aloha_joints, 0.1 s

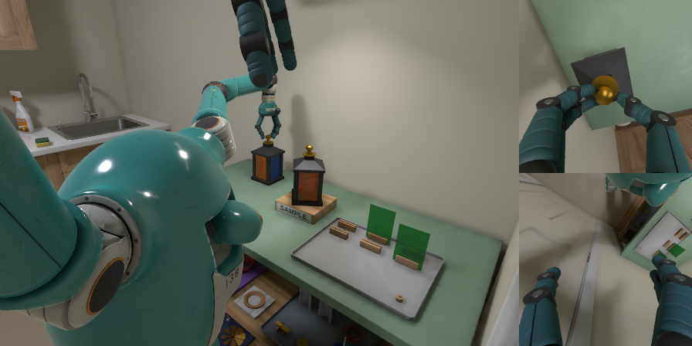R joints -6 146 82 88 -38 115 152, 237 -178 550, 25 0 -97, 0 100 0, 126, tips 0 -75 146, 12 74 147, -12 74 147. L joints 107 130 -105 57 -78 96 164, 101 793 214, -1 -1 -100, -80 -60 1, 31, tips 0 24 146, 12 -23 147, -12 -23 147. Torso joints 478. Base. Camera 275 -481 561, -15 91 -38, 99 16 0
[1.861, 2.273, -1.840, 0.995, -1.363, 1.668, 2.858, 0.24, 0.000, 0.024, 0.146, 0.012, -0.023, 0.147, -0.012, -0.023, 0.147, -0.107, 2.554, 1.435, 1.528, -0.655, 2.012, 2.649, 1.00, 0.000, -0.075, 0.146, 0.012, 0.074, 0.147, -0.012, 0.074, 0.147, 0.478, 0.000, 0.000, 0.000]

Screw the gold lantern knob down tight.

[1.859, 2.275, -1.838, 0.998, -1.362, 1.668, 2.865, 0.24, 0.000, 0.025, 0.145, 0.012, -0.023, 0.147, -0.012, -0.023, 0.146, -0.107, 2.554, 1.435, 1.528, -0.656, 2.012, 2.649, 1.00, 0.000, -0.075, 0.146, 0.012, 0.074, 0.147, -0.012, 0.074, 0.147, 0.478, 0.000, 0.000, 0.000]
